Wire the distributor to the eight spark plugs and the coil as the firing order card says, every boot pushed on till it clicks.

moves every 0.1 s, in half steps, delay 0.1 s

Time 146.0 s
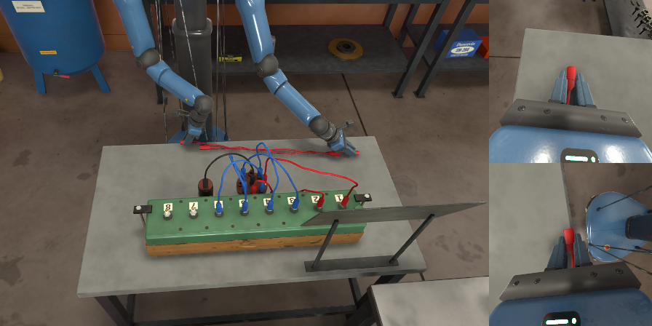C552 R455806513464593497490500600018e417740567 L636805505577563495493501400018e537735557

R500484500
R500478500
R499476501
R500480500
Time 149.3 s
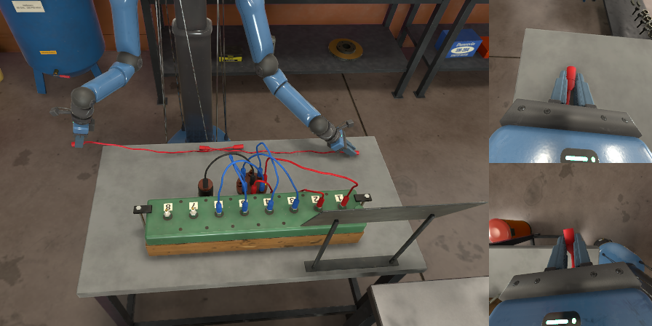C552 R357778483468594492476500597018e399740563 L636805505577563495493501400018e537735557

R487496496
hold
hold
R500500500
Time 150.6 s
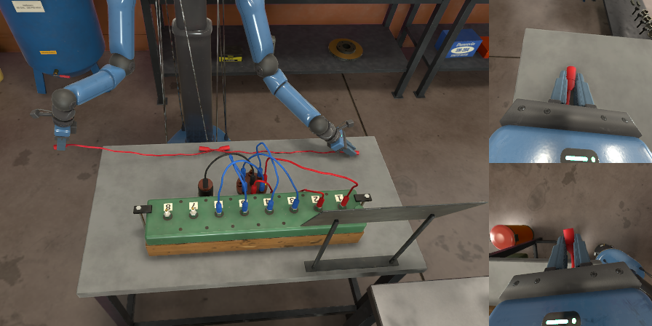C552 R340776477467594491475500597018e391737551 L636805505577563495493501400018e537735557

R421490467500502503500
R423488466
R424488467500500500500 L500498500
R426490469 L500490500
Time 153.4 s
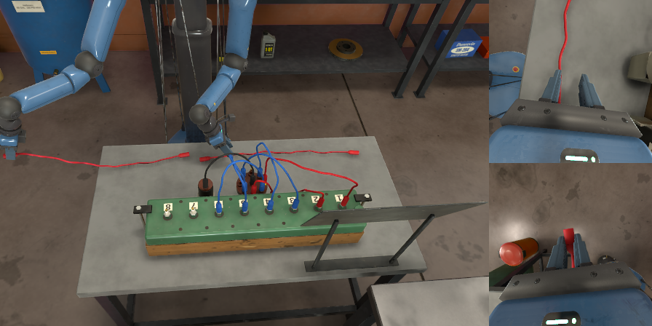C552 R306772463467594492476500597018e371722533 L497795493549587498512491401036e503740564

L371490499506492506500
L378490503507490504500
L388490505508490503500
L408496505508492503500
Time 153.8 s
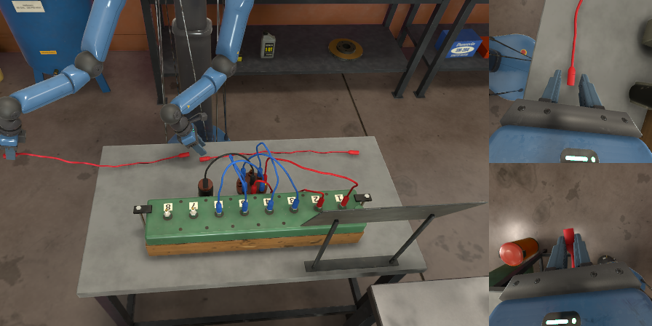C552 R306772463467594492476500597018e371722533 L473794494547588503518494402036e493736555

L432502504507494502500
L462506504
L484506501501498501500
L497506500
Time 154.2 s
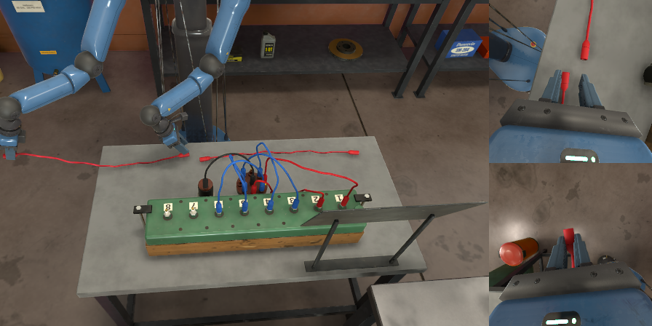C552 R306772463467594492476500597018e371722533 L457794495546588510522499402036e483731548

hold
hold
hold
L496506501501500499500
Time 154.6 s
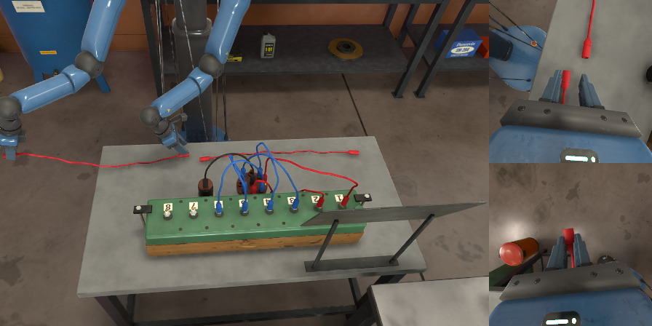C552 R306772463467594492476500597018e371722533 L457795495546588510523500403036e483731548

L494514503501498496500
L491524503502498493500
L490534504502496490500
L493536504503496489500
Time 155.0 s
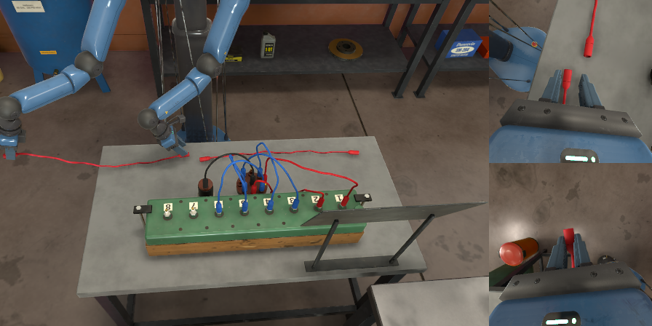C552 R306772463467594492476500597018e371722533 L456798495548587512524500403036e480729546

L497534503503496489464
L499524501502496493500
L501512501500498497500
L501506501
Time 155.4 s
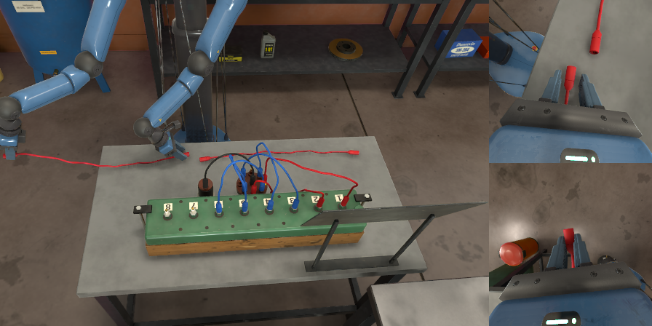C552 R306772463467594492476500597018e371722533 L455805496555582515527500404036e473722539

L501502501500500500500
hold
L500498500
L500496500
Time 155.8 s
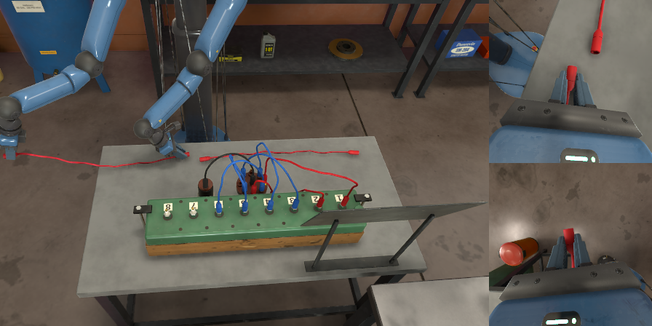C552 R306772463467594492476500597018e371722533 L455806496555582515527500404018e472721539

L500492500
L500484500
L500476500
L501476501
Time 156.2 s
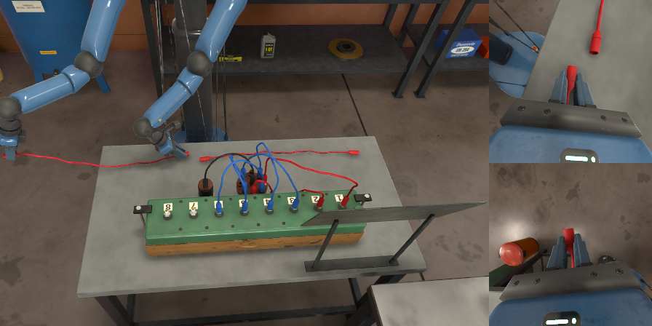C552 R306772463467594492476500597018e371722533 L455803496555582515527500404018e474723540

L501480501
L501488501
hold
hold
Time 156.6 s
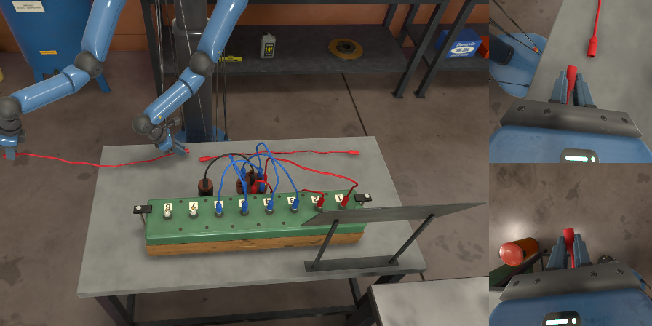C552 R306772463467594492476500597018e371722533 L455800496555582515527500404018e475725541

R503488500 L500490500
R509474497500502497500 L500478497499498501500
R526458492500506492500 L499468490494488508500
R548446487502510484500 L500462483488478517500
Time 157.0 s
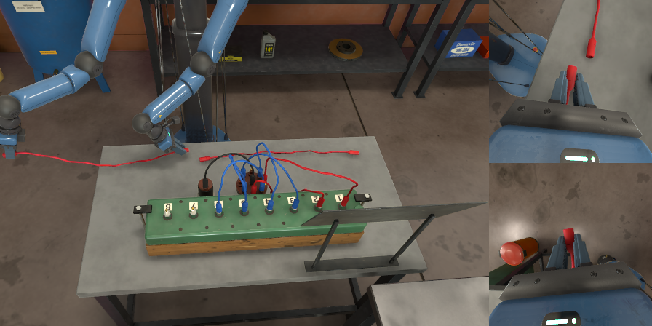C552 R307769462467594492477500597018e371722532 L455798495555582515527499404018e475725542

R575444477502516476500 L503466472481468527500
R600450468502520468500 L504472463475460532500
R614460463501522463500 L508476459470454532500
R617468460499524462500 L512474461468452531500
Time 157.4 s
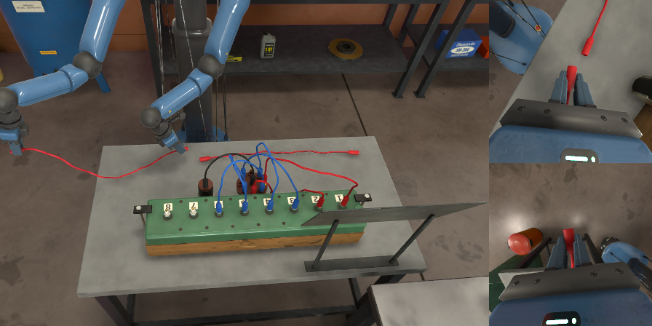C552 R325757456486599496490503599018e373717525 L455790488531594512553493416018e486731545

R618474458496524462500 L519464462468450528500
R620476457496524462500 L526452464467448523500
R621480456496522462500 L533444468467448521500
R620484454494522462500 L540438470469448519500
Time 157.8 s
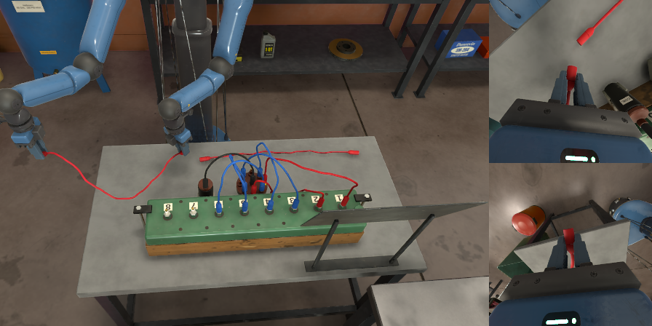C552 R351751447513599494509505599018e377715520 L460781480510599496583490445018e495736551

R620488451491522462500 L546434467466448516500
R621492450491522462500 L549434464464446512500
R620496451491522462500 L550442463466446508500
R620498451488522462500 L553450460466446505500
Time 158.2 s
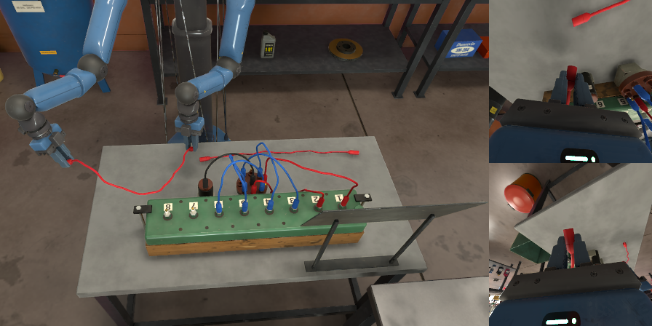C552 R377749436538591484527506596018e382715518 L470767472504596473599492486018e500738556

R618498450487522463500 L553462460463448502500
R618498450487522463500 L555472459462448498500
R618498453484524463500 L555482459462446492500
R617498451482524464500 L552492461465446489500
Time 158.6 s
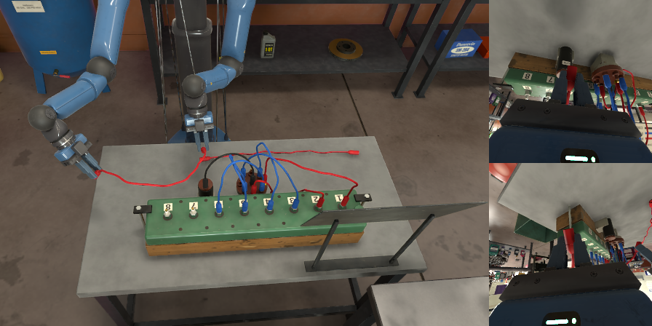C552 R399749426555578470541505591018e388718519 L480759464516587454597494522018e502739559

R615496453482524464500 L550504466465446487500
R615492453482526467500 L553512468465446484500
R614490454481528469500 L556520469468448481500
R613490456481528469500 L560524467472450480500
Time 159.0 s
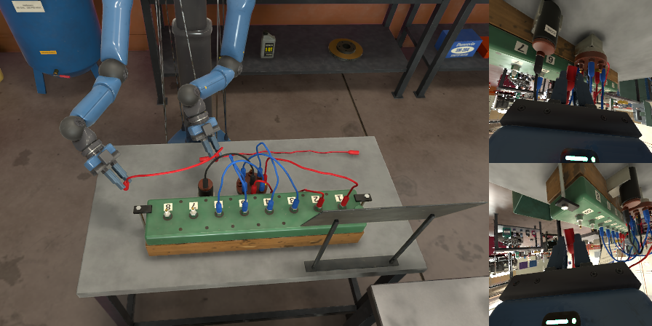C552 R425748416565558451558504581018e397723523 L492760456545570445579497561018e500738558

R607500458481528471500 L569522462479462484500
R595514464481526474500 L570518458487478490500
R567530474486518483500 L559514463
R538538485492512491500 L542508474499498499500
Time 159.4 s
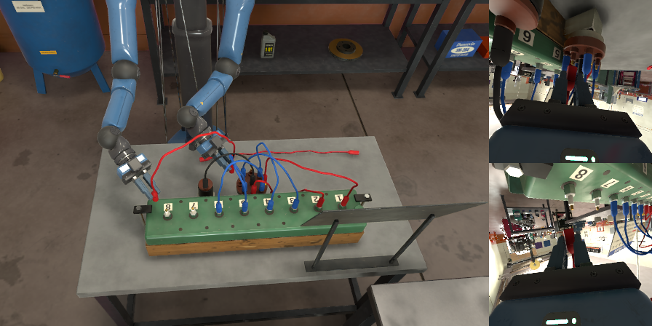C552 R448748406563536431573500568018e406725527 L506764448567555451558501581018e499736550

R516530493 L522502485500500500500
R503516500499502499500 L509500495
R499506501
hold
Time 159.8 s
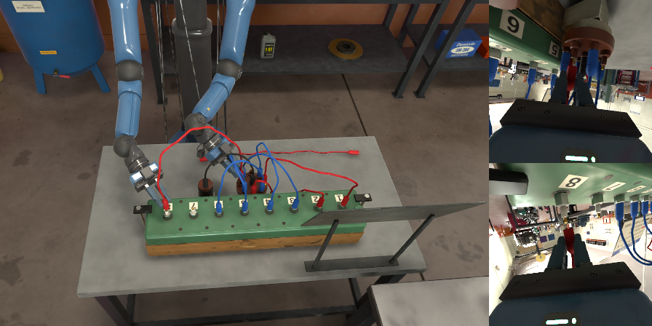C552 R453754404561531427577500564018e409725526 L513766443568555451558501582018e500735547

hold
hold
hold
hold
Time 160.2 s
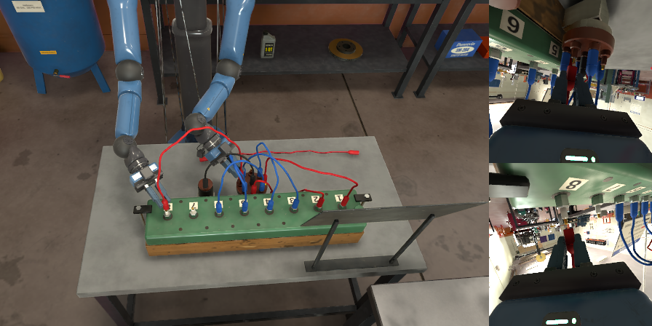C552 R453754404561531427577500564018e409725526 L513766443568555451558501582018e500735547

hold
R499502501499500501500 L500502500
R499508501 L500508500
R500514500499500501500 L500514500499500501500
R499518499 L500518500
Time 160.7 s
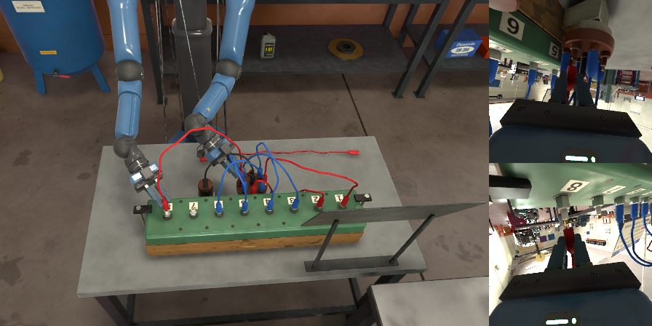C552 R453756404561531427577501564018e409725526 L513767443568555451558501582018e500735547

R499522499 L501524501
R500526500 L499526501
R500530500 L499528501
R500532500 L499532501501500501500
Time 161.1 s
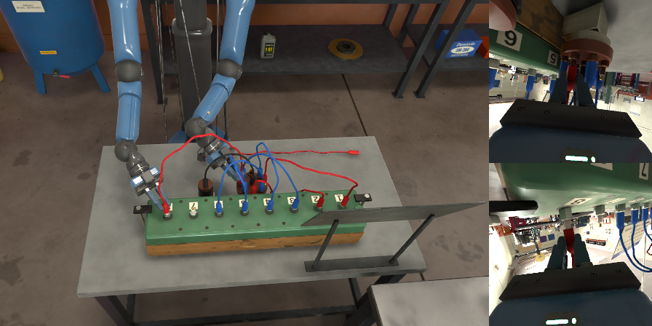C552 R453760404561530427577501564018e409723524 L513771443568554451558502582018e500735547

R501536499 L500538500
R503544497 L499540499
R501552496 L500546497
R501558496 L501552496
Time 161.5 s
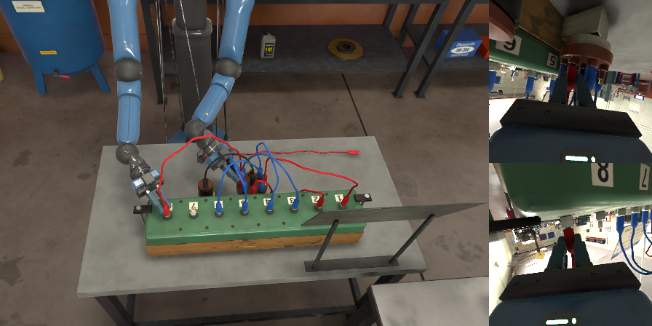C552 R453762404561527426577502564018e409721522 L512773444569551449558503582018e499734547

R501560496 L502554493
R501564496 L502552493
R500566494 L503552492
L503554492
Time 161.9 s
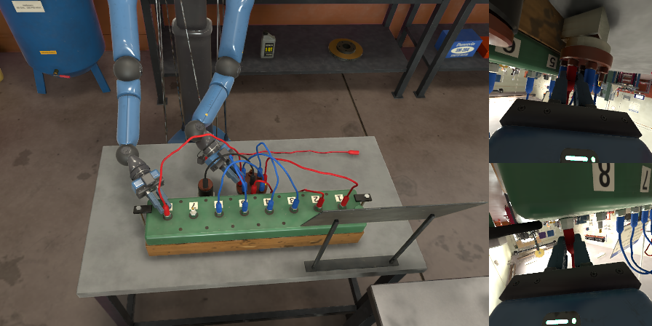C552 R453763404561525425577502564018e410719519 L512774444569550448558504582018e499734546

R500564494
hold
hold
hold
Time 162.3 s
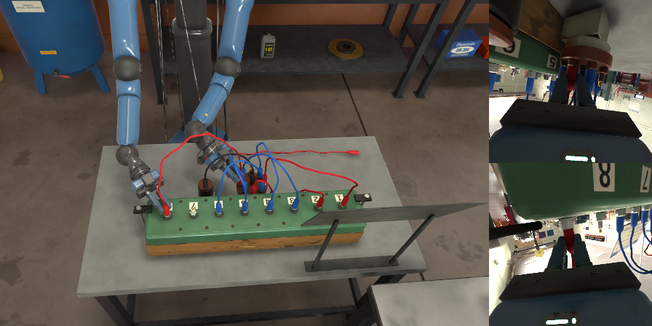C552 R453763404562525425577502564018e410719519 L512774444570550448558504582018e499734545

R500534497511500506511 L503530494511500509510
R499510501 L503508497511500509506
R499504501 L504504499
R499498501 L501502499
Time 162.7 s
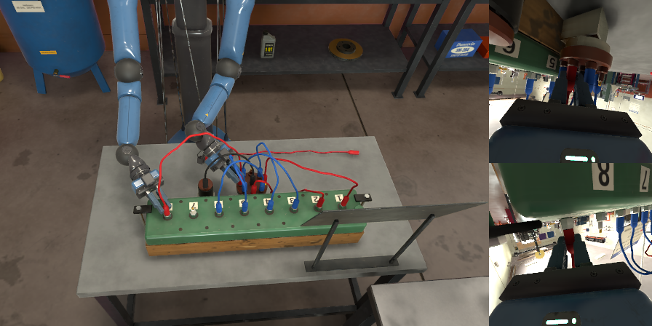C552 R452764404561529426577501564028e409724524 L513774443569553451557502582018e500735547

R497488506 L494498503
R494494511 L488488511500500503512
R487494515501500501500 L474476519
R480488522503498503507 L461466526501502501500
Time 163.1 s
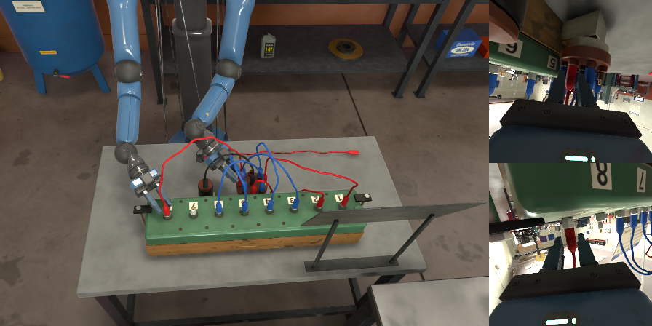C552 R451763406561530427577501564029e408725527 L511772445568555451557502582025e499735548

R468480531504496504500 L458452540504504501500
R460472542507492507500 L464436549508508503500
R457466550511486514500 L498428552517518506500
R459466553517480523500 L536426549525528512500
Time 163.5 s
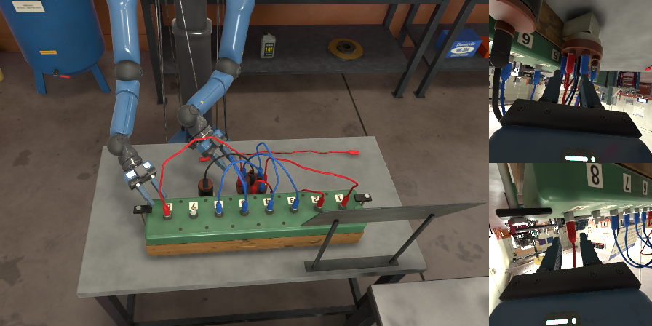C552 R445759412562535430575501567036e406729532 L503763452565558450561500580036e499737553

R471476559521476527500 L564430547534534512500
R485492565523476530500 L578436547538540511500
R499510571522476532500 L590450547541544511500
R511520578521476533500 L598468547542548509500
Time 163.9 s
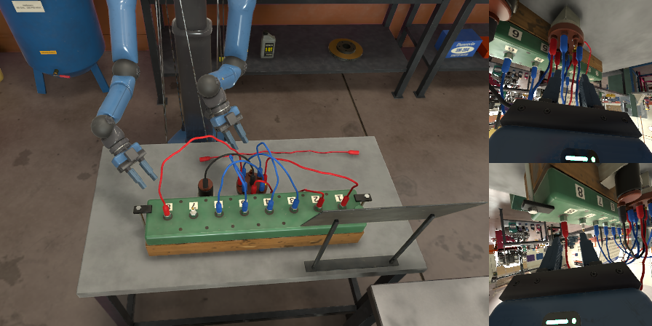C552 R438753425563556446563504578036e403731535 L515747463546574452579490560036e506739560

R520528581518478533500 L604492547542550506500
R525532581518480533500 L608514546541550502500
R531536578516480531500 L607534542540550501500
R535540574515480530500 L604548539541550499500
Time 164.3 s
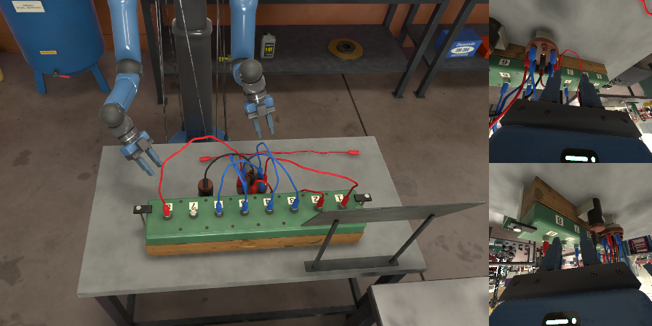C552 R442759442553577465548506587036e406733540 L537745473526590464596481522036e514739558

R538540569514480531500 L604556539540550495500
R540540564513480534500 L604558536538548494500
R543538562513478534500 L604560539540548492500
R546538559512478536500 L605560540538548488500
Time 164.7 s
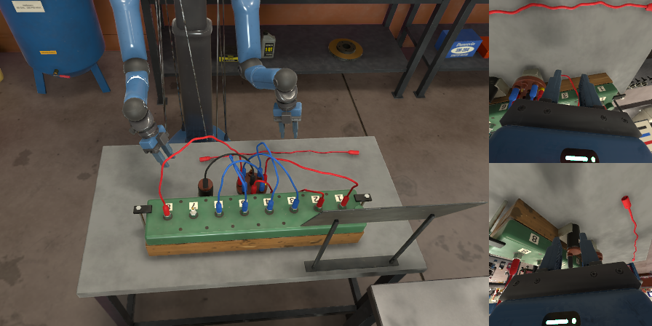C552 R451769459534592483531506595036e413734544 L563758482518598487594480474036e524737554

R547538555511478537500 L607558539538550485500
R546536550511476537500 L610554539539550482500
R543534548508476537500 L610550539537550478500
R541532549506476538500 L611548538536552474500
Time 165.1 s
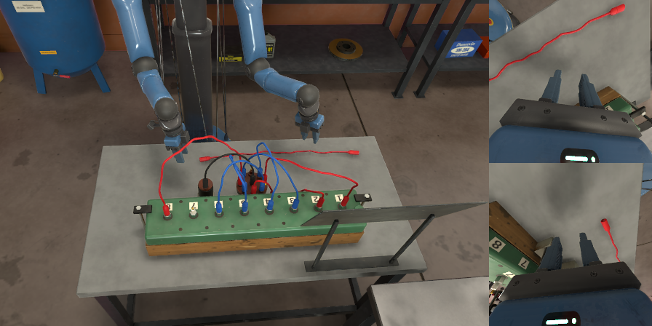C552 R461777470509599494513504599036e422733544 L586770490527596507575484436036e530735551

R539530549505476537500 L611544538533554471500
R537528547502478537500 L610540536529554469500
R534530547501478538500 L608538535526554467500
R533532549499476537500 L605538532525554465500
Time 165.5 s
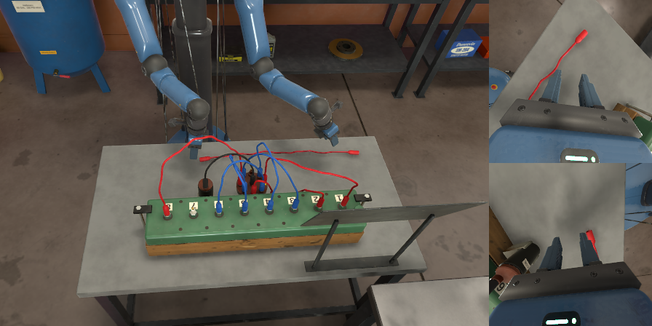C552 R469783479484599497496503600036e430731545 L608779497546587514546490412036e532735553

R530534546498478535500 L600538529519552465500
R526538542497480531500 L591538523515550466500
R519536529495486521500 L569538517509540472500
R510532516497492511500 L545536509506528480500
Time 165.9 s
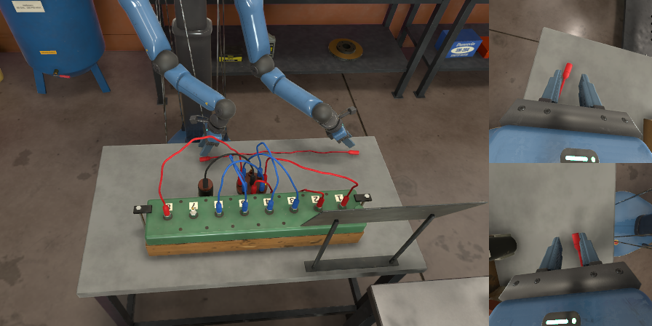C552 R475790489459591491479501598036e440728547 L630788504569572504508498400036e533736558

R503520506500496506500 L521524502503516489500
R501510501 L506512497500508494500
R500504500 L500504497
hold
